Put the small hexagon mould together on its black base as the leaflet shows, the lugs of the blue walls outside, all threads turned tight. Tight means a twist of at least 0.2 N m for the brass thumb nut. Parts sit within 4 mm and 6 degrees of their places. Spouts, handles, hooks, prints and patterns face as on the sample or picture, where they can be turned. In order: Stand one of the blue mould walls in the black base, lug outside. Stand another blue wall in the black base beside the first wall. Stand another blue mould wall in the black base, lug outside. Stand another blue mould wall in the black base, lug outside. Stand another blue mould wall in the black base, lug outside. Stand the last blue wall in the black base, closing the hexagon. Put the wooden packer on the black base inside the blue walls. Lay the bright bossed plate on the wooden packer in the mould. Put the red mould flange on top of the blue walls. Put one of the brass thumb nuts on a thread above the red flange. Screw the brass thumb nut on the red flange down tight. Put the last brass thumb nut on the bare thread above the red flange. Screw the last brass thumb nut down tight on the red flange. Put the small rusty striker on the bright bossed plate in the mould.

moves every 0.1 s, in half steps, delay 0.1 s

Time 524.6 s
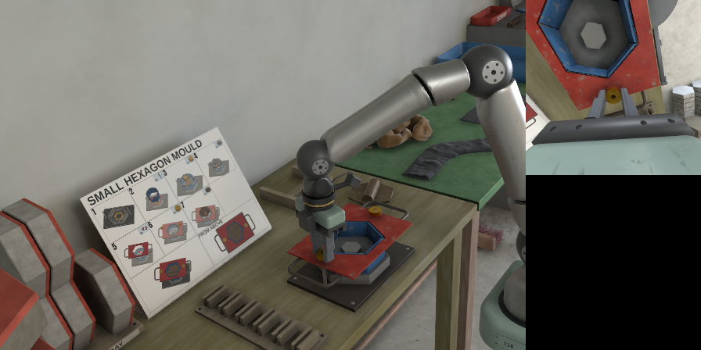C527 R512691513500600500556500417027e596601526

hold
hold
R500504500500542500500
R500504500499586499500
R500504500499602499500
R500504500500604500500
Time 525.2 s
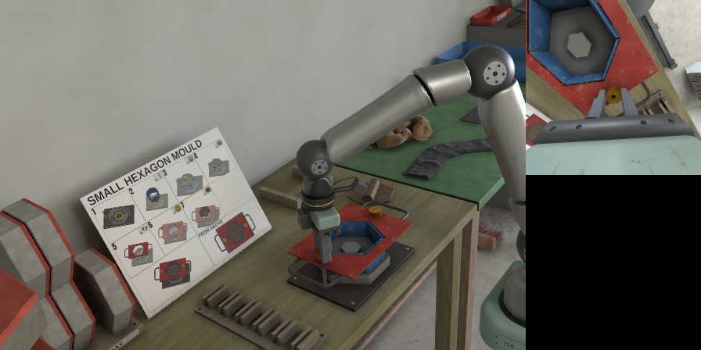C527 R512691513500600500519500402027e596601524

R500504500500604500500e499498487
R500504500500604500500
R500504500500604500500
R500504500500604500500
R500504500500606500500
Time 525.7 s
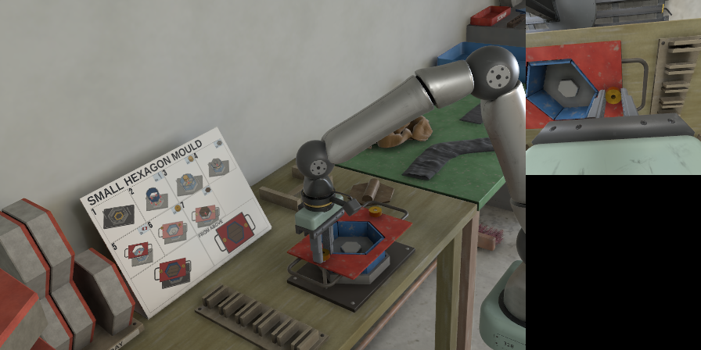C527 R512691513500600500429500430027e596600519

R501504501500606500500
R501504501500604500500e500500494
R501504501500604500500
R501504501500604500500
R501504501500604500500
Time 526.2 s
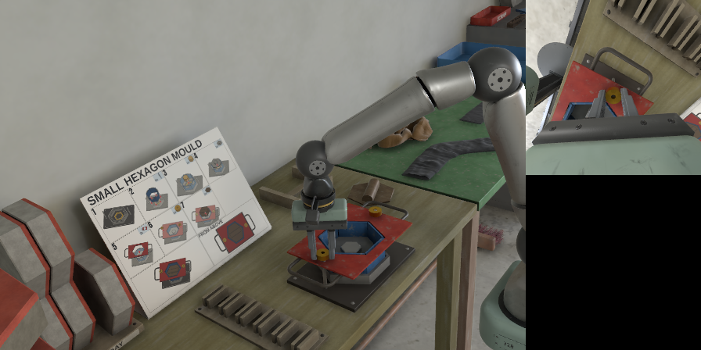C527 R512692513500600500402500520027e596599515

R501504501500604500500
R501504501500604500500
R501504501500604500500e499498496
R501504501500598500500
R501504501500562500500
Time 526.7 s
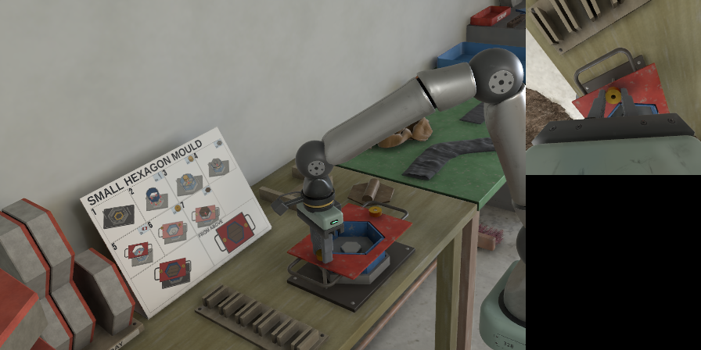C527 R512692513500600500462500592027e596599512

hold
R503504500500504500500
hold
R501504501500500500512
hold
hold
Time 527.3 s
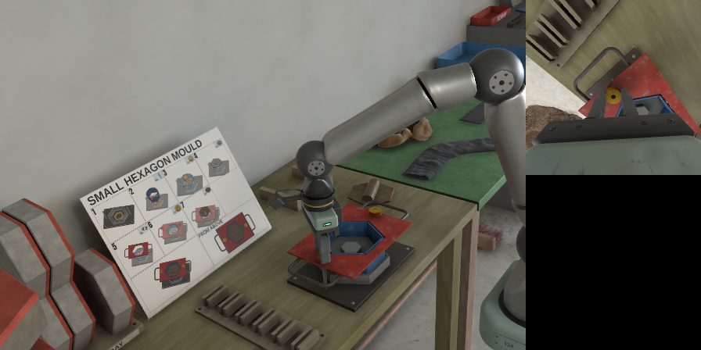C527 R512692513500600500479500598029e596599512

hold
R500500500500494500500
R500500500500454500500
R500500500500412500500
R500500500500394500500
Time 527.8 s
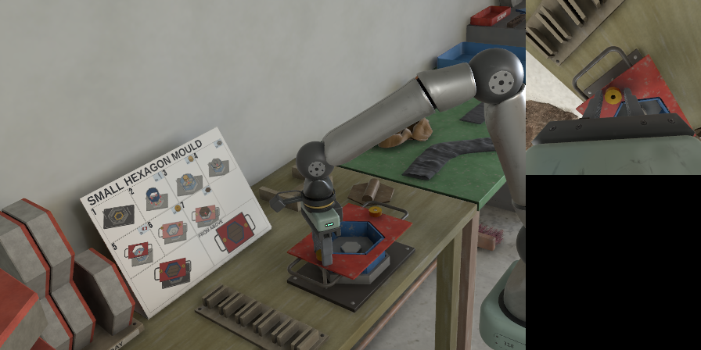C527 R512692513500600500464500593039e596599512

R500500500500392500500e502502514
R500500500500390500500
R500500500500390500500
R500498497500390500500
R500500500500390500500e499502517
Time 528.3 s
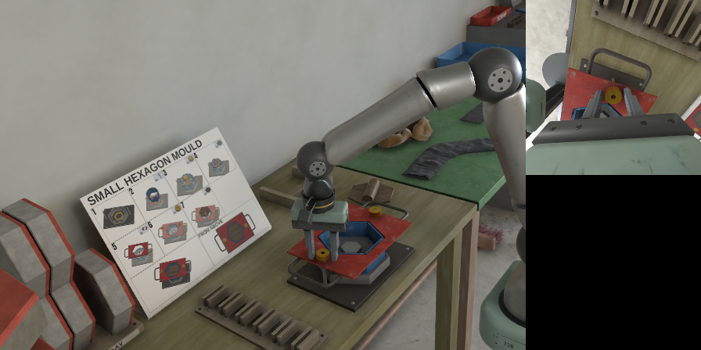C527 R512692513500600500402500518039e596599515

R500500500500390500500
R501500501500392500500
R500500500500392500500
R500500500500390500500e497504521
R500500500500390500500
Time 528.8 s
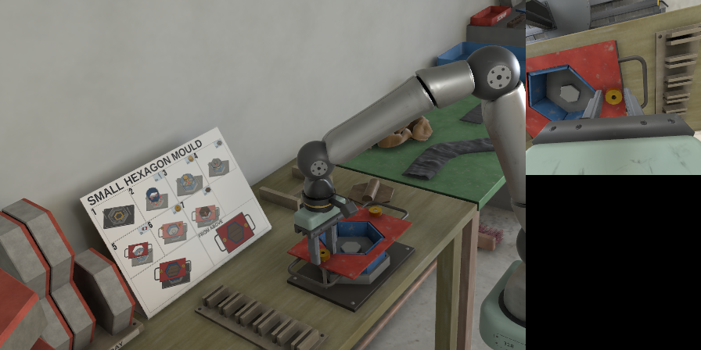C527 R512692513500600500435500424039e596600518

R500500500500392500500
R500500500501390499500
R500500500501390499500e499508525
R500500500500392500500
R499500501500392500500
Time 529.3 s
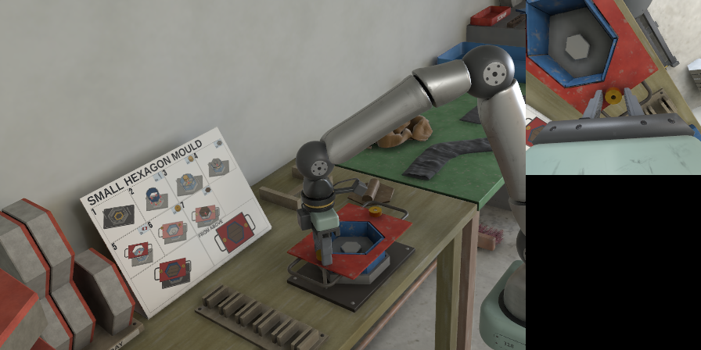C527 R512692513500600500534500406039e596601524

R500500500500390500500e498508531
R500500500500390500500
R501500501500390500500
R500500497500390500500e496516541
R500500500500390500500
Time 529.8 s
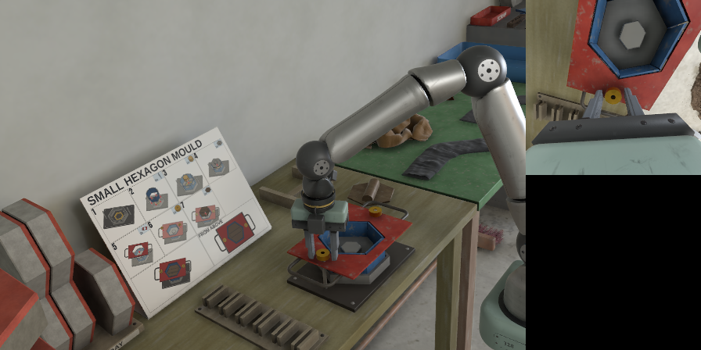C527 R512692513500600500598500482039e595603532

R500500500500392500500
R500500500500392500500e490528552
R500500500500390500500
R499500501500392500500
R500500500500392500500
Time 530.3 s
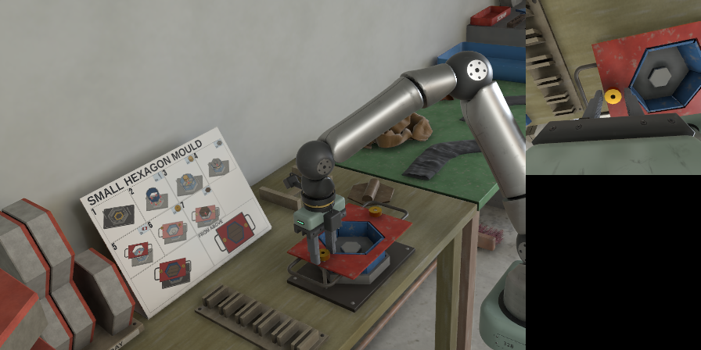C527 R512692513500600500565500576039e593610546

R500500500500390500500
R500500500500398500500e482544551
R500502500500438500500
R500502500500480500500
hold
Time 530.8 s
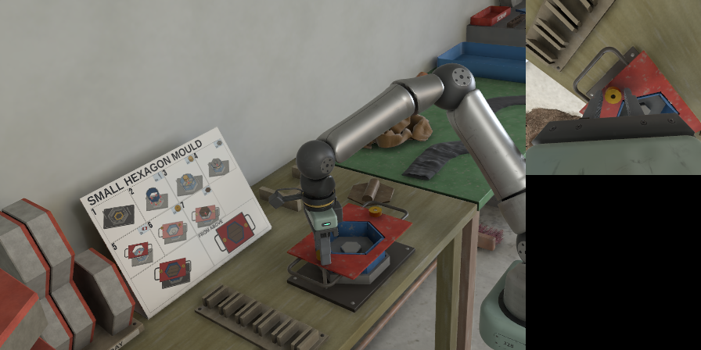C527 R512692513500600500481500598039e589620559

hold
R500500500500500500461
hold
hold
hold
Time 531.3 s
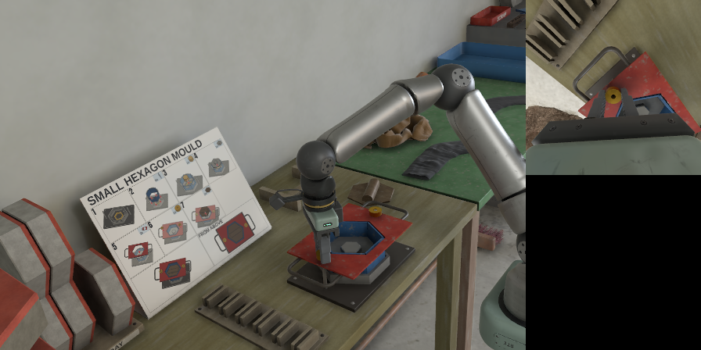C527 R512692513500600500480500598027e589620559

R500500500500508500500
R500500500500544500500
R500500500500582500500
R500500500500600500500
R500500500500602500500
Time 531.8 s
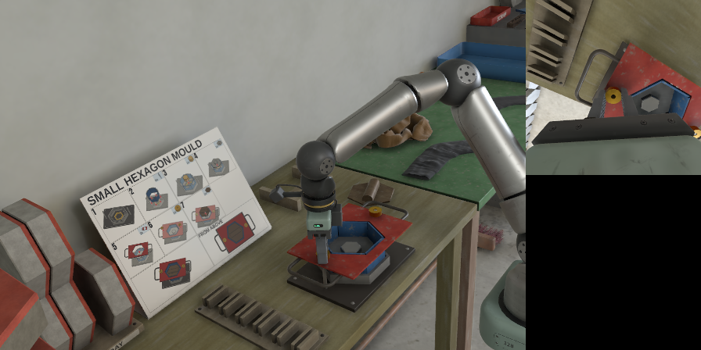C527 R512692513500600500522500598027e591616554

R500500500500602500500
R500500500500602500500e511472455
R500500500500602500500
R500500500500602500500
R501500501500602500500
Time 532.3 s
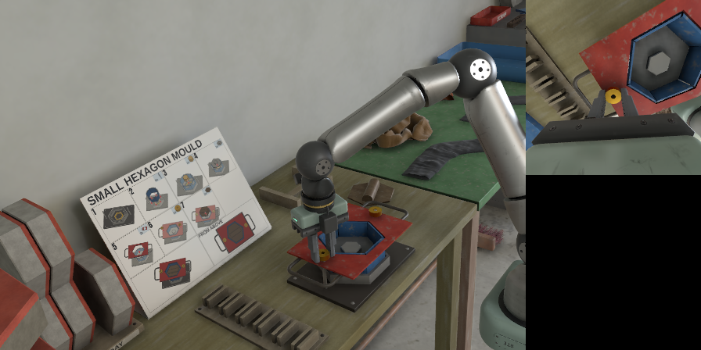C527 R512692513500600500593500536027e594607541

R501500501500604500500
R501500501500604500500e505488466
R501500501500602500500
R501500501500602500500
R501500501500602500500
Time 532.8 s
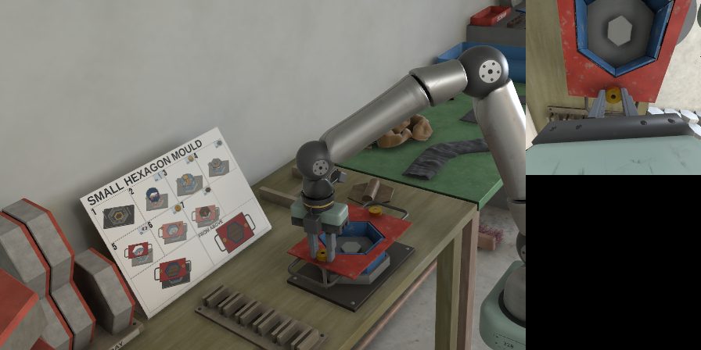C527 R512692513500600500582500443027e595603529

R501500501500602500500e501494477
R501500501500602500500
R501500501500602500500
R501500501500602500500
R503500500500602500500
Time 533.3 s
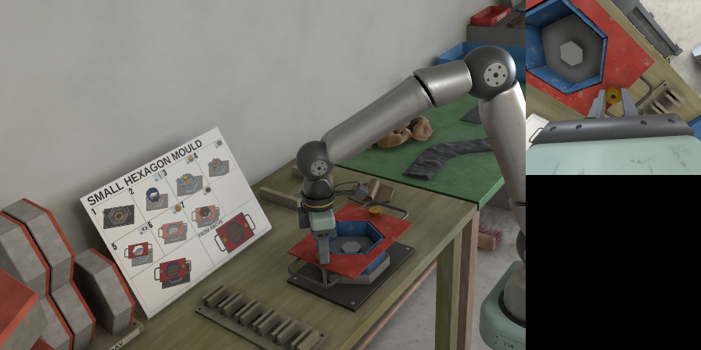C527 R512692513500600500498500400027e596600522

R503500500500602500500e499498490
R503500500500602500500
R501500501499602499500
R501500499499602499500
R501500499500602500500
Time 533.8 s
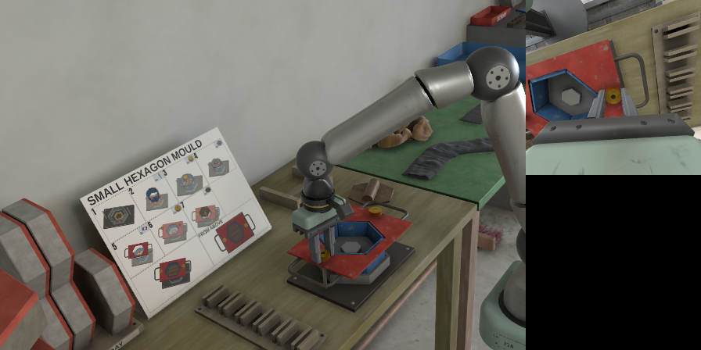C527 R512692513500600500416500446027e596600518

R501500499500602500500
R500500500500602500500
R500500500500602500500e499500496
R500500500500604500500
R500500500500604500500
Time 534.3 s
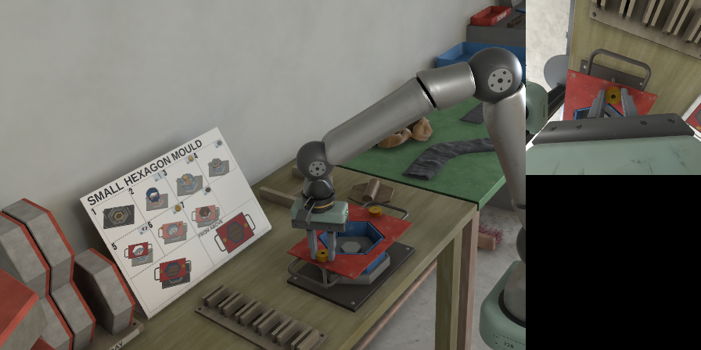C527 R512692513500600500408500540027e596599514

R500500500500602500500
R500500500500602500500
R500500500500596500500
R500500500500558500500
R500500500500520500500
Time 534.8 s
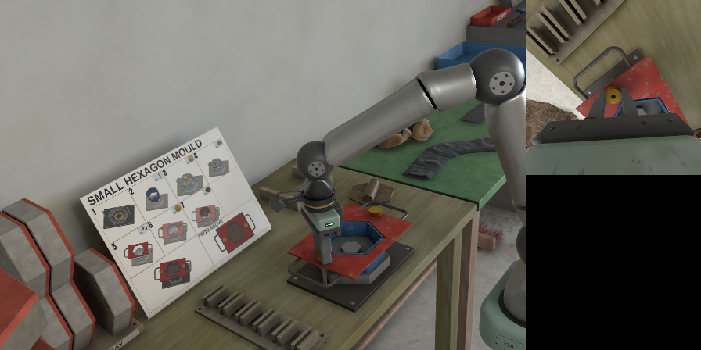C527 R512692513500600500476500597027e596599511

hold
hold
R500500500500500500512
hold
hold
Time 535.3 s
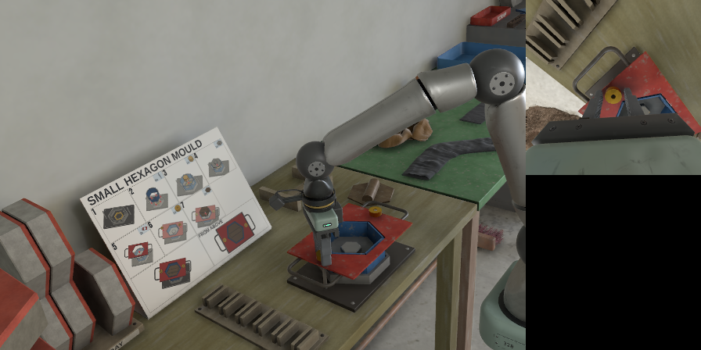C527 R512692513500600500480500598039e596599511

hold
R500500500500492500500
R500500500500452500500e499500511
R500500500500412500500
R501500501500394500500
R500500500500390500500
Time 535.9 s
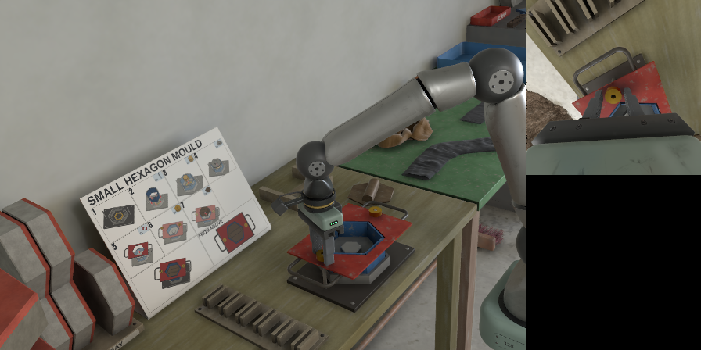C527 R512692513500600500448500585039e596599513

R500500500500390500500
R500502500500390500500e501502516
R500500500500392500500
R500500500500392500500
R501500499500390500500
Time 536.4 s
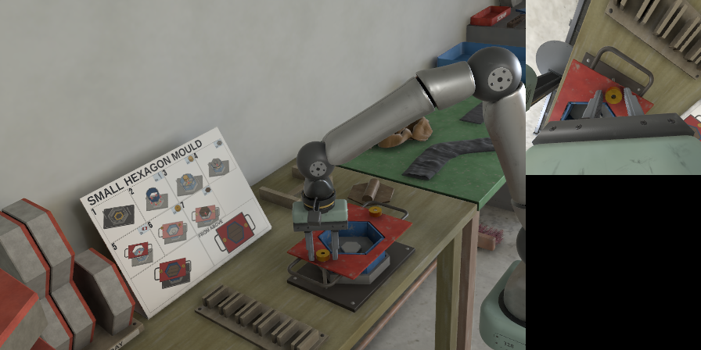C527 R512692513500600500400500498039e596599516

R500500500500390500500e498504518
R500500500500390500500
R500500500500390500500
R500500500500392500500
R499500501500392500500e499506523
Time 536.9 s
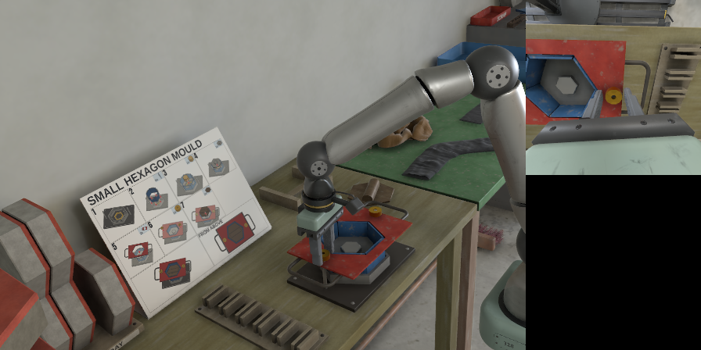C527 R512692513500600500452500412039e596600519

R500500500501390499500
R500500500501390499500
R500500500500392500500e499506525
R500500500500392500500
R500500500500390500500
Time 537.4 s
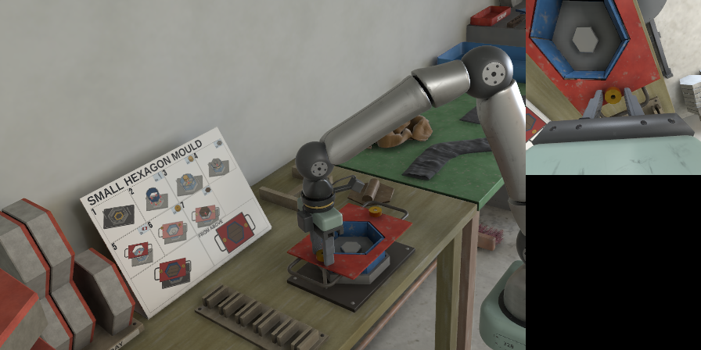C527 R512692513500600500552500414039e596601525

R500500500500390500500e498510534
R501500501500390500500
R500500500500390500500
R499500499500392500500e495520545
R499500501500392500500
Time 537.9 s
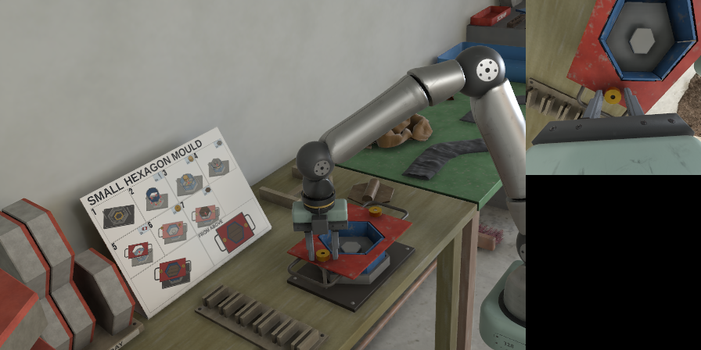C527 R512692513500600500600500502039e595604534

R501500501500392500500
R501500499500390500500e490530555
R500502500500390500500
R500502500500392500500
R500500500500392500500
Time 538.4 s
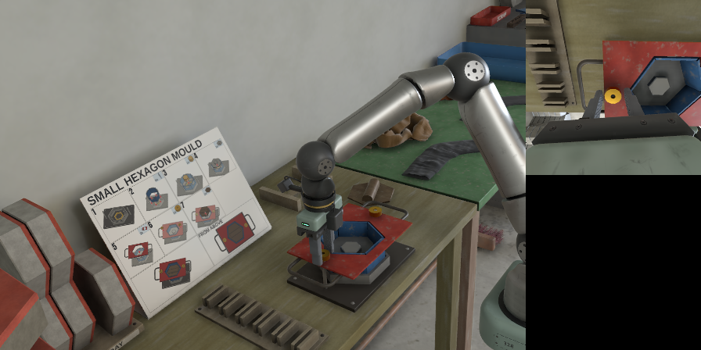C527 R512692513500600500548500588039e593612549

R500500500500398500500
R500500500500438500500
R500500500500480500500
hold
hold
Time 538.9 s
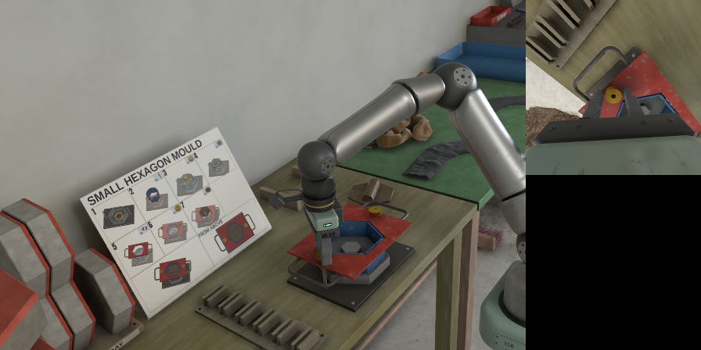C527 R512692513500600500481500598039e590619558

R500500500500500500461
hold
hold
hold
R500502500500524500500
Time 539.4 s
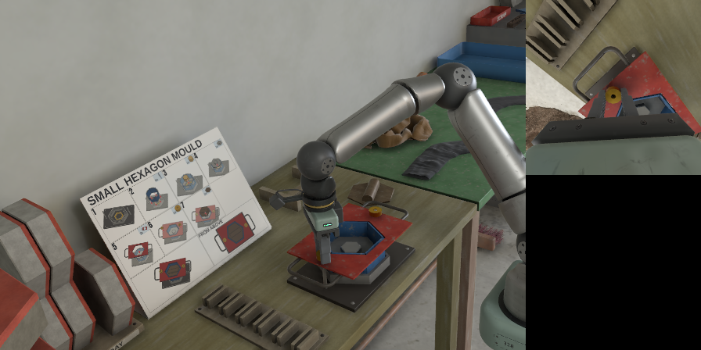C527 R512692513499600500480500598027e590619558

R500502500500566500500
R500502500499594499500
R500502500500602500500e512468457
R500502500500602500500
R500502500500602500500
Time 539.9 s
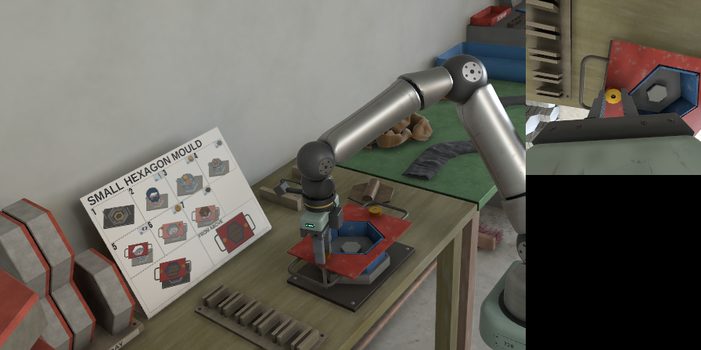C527 R512692513500600500550500587027e592613550

R500502500500602500500
R500502500500602500500
R501502501500602500500
R501502501500602500500e504482462
R501502501500604500500
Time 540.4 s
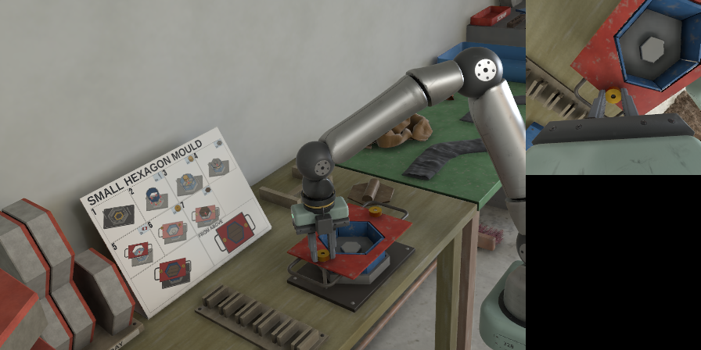C527 R512692513500600500600500507027e595605536

R501502501500604500500
R501502501500602500500
R501502501500602500500e501494475
R501502501499602499500
R501502501499602499500
